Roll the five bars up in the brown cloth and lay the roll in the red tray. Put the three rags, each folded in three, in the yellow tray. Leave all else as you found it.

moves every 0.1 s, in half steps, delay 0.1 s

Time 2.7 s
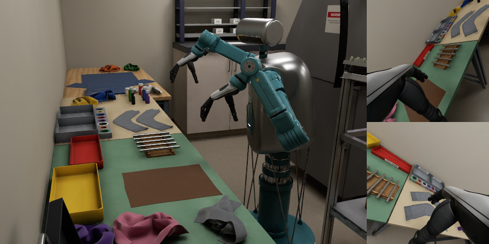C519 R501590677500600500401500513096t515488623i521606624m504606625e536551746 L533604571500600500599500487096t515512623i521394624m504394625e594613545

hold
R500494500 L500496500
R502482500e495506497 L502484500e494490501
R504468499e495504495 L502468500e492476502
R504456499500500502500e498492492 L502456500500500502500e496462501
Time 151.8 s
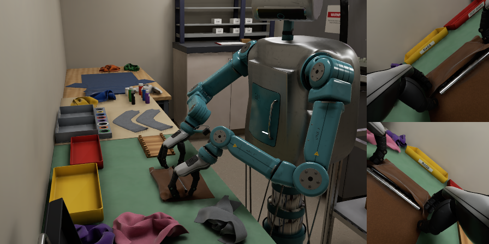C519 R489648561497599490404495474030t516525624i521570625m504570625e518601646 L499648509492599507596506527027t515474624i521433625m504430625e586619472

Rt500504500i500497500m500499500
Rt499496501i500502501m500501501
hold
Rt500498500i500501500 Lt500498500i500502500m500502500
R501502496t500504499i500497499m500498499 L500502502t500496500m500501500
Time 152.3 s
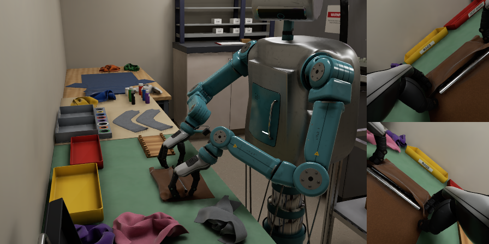C519 R489648561497599490404495474028t515526624i521569625m504569626e518601646 L499648509492599507596506527030t515475624i521431625m504430625e586619472

R501502494t501509499i500494499m500497499 Lt501491498i500506499m500503499
Rt501512497i500492498m500496498 Lt501487497i500508498m500504499
Rm500497499 Lt501491497
R500500498t500504499i500497500m500498500 Lt499506502i500496501m500499501
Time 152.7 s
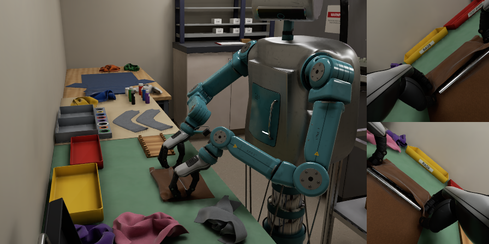C519 R489649560497599490404495474014t516535622i521562624m504566624e518601645 L499649509492599507596506527014t516465622i521438624m504434624e586619473

Rt499498501i500501501m500500501
Rt499496502i500503501
Rt499496502i500502501
Rt500497501 Lt500504500
Rt500498501 Lt500504500
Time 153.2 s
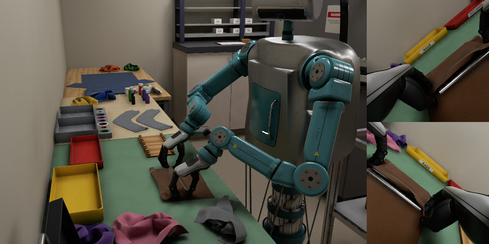C519 R489649560497599490404495474015t515534623i521563625m504565625e518601645 L499648509492599507596506527023t515471624i521433625m504433625e586619473

Rt500502500i500498500m500498500 Lt500495500i500505500m500505500
Rt501507498i500495498m500496499 Lt500496500
Rt501510497i500493498m500495499 Lt500496500i500505500m500505500
Rt501509497i500494498 Lt500496500i500505500m500505500
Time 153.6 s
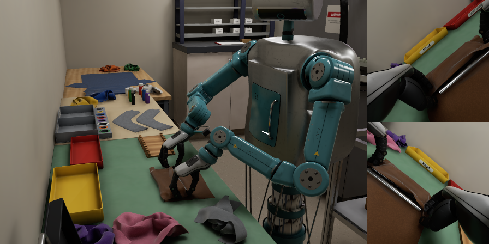C519 R489649560497599490404495474012t516535623i521561625m504564625e518601645 L499648509492599507596506527018t515469624i521436625m504436625e586619473

Li500505500m500505500
Rm500499500 Lt500496500i500505500m500505500
Rm500499500 Lt500496500i500506500m500505500
Rt500503500i500498500 Lt499496500i500506500m500505500
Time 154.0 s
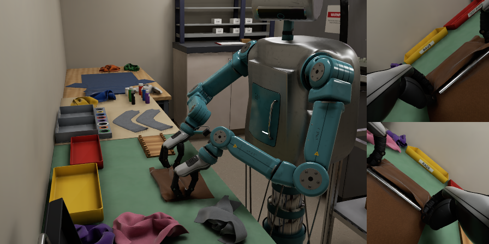C519 R489649560497599490404495474001t516542621i521557623m504560624e518601645 L499648509492599507596506527009t516466624i521442626m504442626e586619473

Rm500499500 Lt499496500i500506500m500506500
Ri499497499m500498500 Lt500495500i500506500m500506500
Rt500504499i499496499 Lt500495500i500507499m500506500
Ri500495499m500498500 Lt500494499m500506499
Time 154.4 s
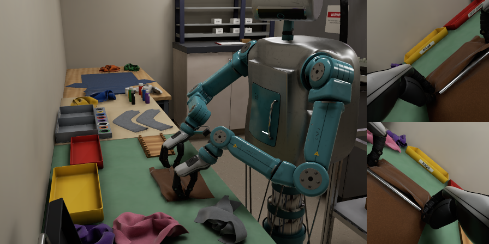C519 R489649560497599490404495474000t516543622i521557624m504559624e518601645 L499648509492599507596506527000t515462625i521448626m504447626e586619472

Ri500495499 Lt500492499m500505499
Rt500505499m500498500 Lt500494498m500502498
Rt500505498i499495498 Lt501489496i499506498m500503498
Rt501506498i500494498 Lt501484494i499509496m500505497
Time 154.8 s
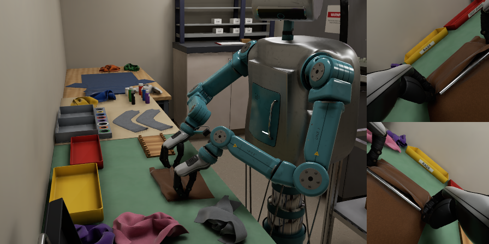C519 R489649560497599490404495474000t516543622i521556624m504557624e518601645 L499648509492599507596506527000t515461626i521450625m504450626e586619472

Rm500499500 Lt501483494i499510496m500506497
Ri500494498
hold
Lt501486495
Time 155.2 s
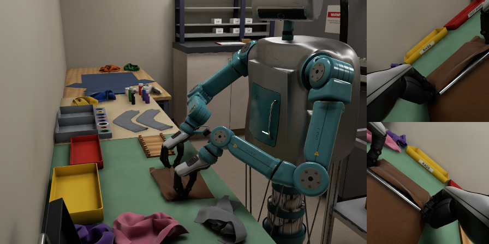C519 R489649560497599490404495474000t516543622i521556624m504555624e518601645 L499648509492599507596506527000t515459625i522451625m503451625e586619472

hold
hold
hold
R504492501 L506492501
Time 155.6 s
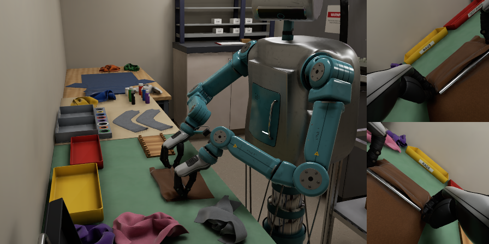C519 R489649560497599490404495474000t516543622i521556624m504555624e518601645 L499648509492599507596506527000t514455623i523451625m504453624e586619473

R507482504e493488506 L513484501
R510478506 L516478500
R510480506 L515480501
R505488505 L509488502
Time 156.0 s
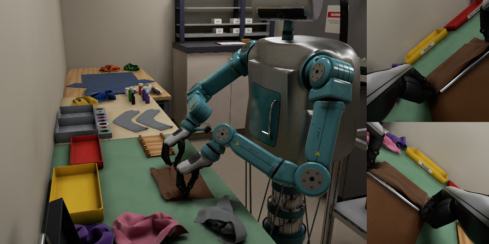C519 R490646560497599490404495474000t516543622i521556624m504555624e517599646 L501646509492599507596506527000t514455623i523451625m504453624e587619472

R500496502
hold
Lt502498499i498503498m501498500
Li498502499
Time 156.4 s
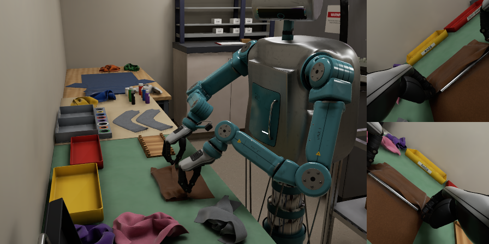C519 R491644561497599490404495474000t516543622i521556624m504555624e517599646 L502644509492599507596506527000t514455623i523451625m504453624e587619472

Lt501501500i499501500m500497501
Lt501499499
L502500500i500503499
R507500502 L508500500t500500499
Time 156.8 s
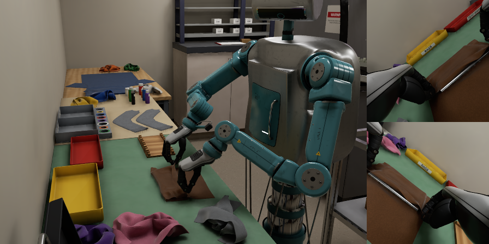C519 R491644561497599490404495474000t516543622i521556624m504555624e517599646 L502644509492599507596506527000t514456623i522448626m504451625e587619472

R516498506 L516498500
R519498510 L523498503i500502499
R518500508 L523500503
R518500508 L521500503
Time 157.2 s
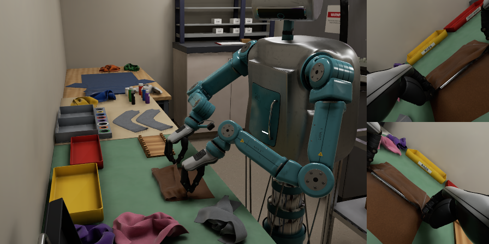C519 R493644562497599490404494474000t516543622i521556624m504555624e518599648 L505644510492599507596506527000t514457623i522449626m504451625e589619471

R518500508m500499500 L519500502
L513498501
Rt500506498 Li500501500
R500500500i499493498
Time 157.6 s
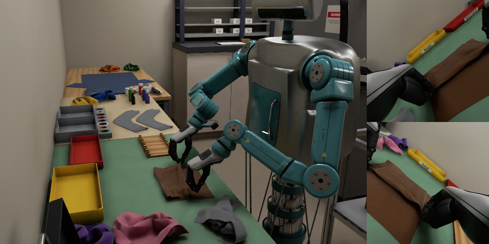C519 R496644564497599490404495474000t516543622i521556624m504554624e519600649 L509643510492599507596506527000t514457623i523449625m504450625e592619470

hold
Rt501507498
hold
Rm500499500
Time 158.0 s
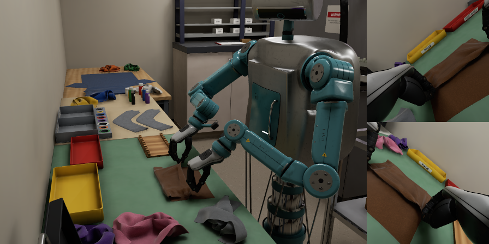C519 R496644564497599490404495474000t516543622i521556625m504554624e519600649 L509644510492599507596506527000t514457623i523449626m504450625e592619470

Ri500492497 Li499501499
R500502502 L502502500
R501504506t501508497 L504504499
R502504508 L506506499
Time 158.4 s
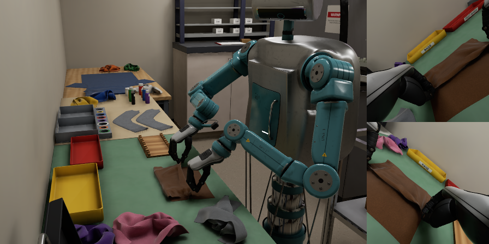C519 R496644564497599490404495474000t516543623i521556625m504554624e519600649 L509644510492599507596506527000t514457623i522449625m504450625e593619470

R502504508 L505506497
R502506508 L505506497
R502506510 L505504497
R502506508 L504504499
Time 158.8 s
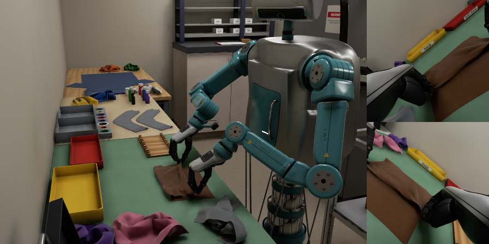C519 R497645565497599490404495474000t516543623i521556625m504554624e520600651 L511645509492599507596506527000t514456623i522449625m504450625e594619470

L502502500
hold
hold
Li500501500
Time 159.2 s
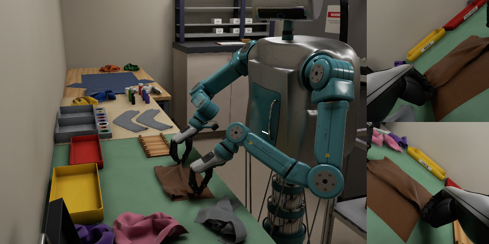C519 R497646566497599490404495474000t516543623i521556625m504554624e521600652 L511645509492599507596506527000t514456623i522449625m504450625e595619470

L500498500t500501500
L500494500t500504500i501498500m500497500
L499486502501500498500t500509501i501493501m500492501
L498474507t500515501i500486501m499486500
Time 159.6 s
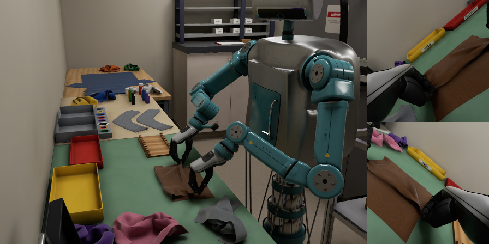C519 R497646566497599490404495474000t516543623i521556625m504554624e521600652 L511645509492599507596505527000t514458622i523448626m504449625e595619470

R500500500496498499500 L492470516505500497500t500507501i500493500m500493500
R500500500491498498500 L483476531511498493500t500508501i499492500m500492500
R502500501489500496500 L475486541512498491500t500503500i499497499m501497500
R502500500489500496500 L470492548516498490500t501508500i499492499m500492500
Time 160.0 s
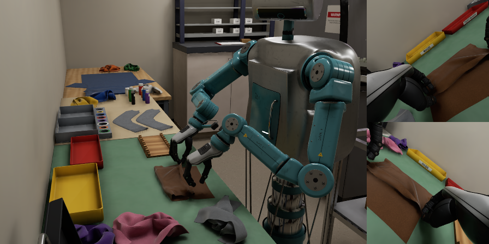C519 R497645566498599486404495473000t516543623i521556625m504554624e521599653 L509639514496599512596500528018t514470624i523436626m504437625e589620473

R500500500487500497500 L469494553518500489500t501503500i499497500m500496500
R500500498487500497500 L470494555518500489500t501507500i499493500m500492500e455498535
R500500500487498497500 L471498552516500490500t500504500i500496500m500496500
R502500500487498497500 L474500547515500492500t500508501i500492500m500492500
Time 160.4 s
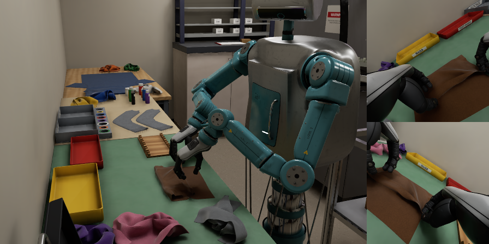C519 R497645565501597477404494474000t516543623i521556625m504554624e523599657 L503638526504597525596489528031t515476624i521430626m504430625e579620481

R502500500489500496500 L481504540513500495500t500503501i500497500m500497500e473494515
R500500498493500498500 L490510527509500496500t500507500i500493500m500493500e483492498
L497518515e494494493
L502524510e502498491
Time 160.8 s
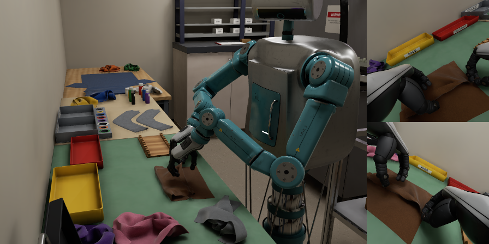C519 R497645565503596471404495473000t516543623i521556625m504554624e525598659 L499639534508594532595483526044t515483624i522423626m504423625e573619485

L503520505e504500491
Le503500495
L500502500
hold
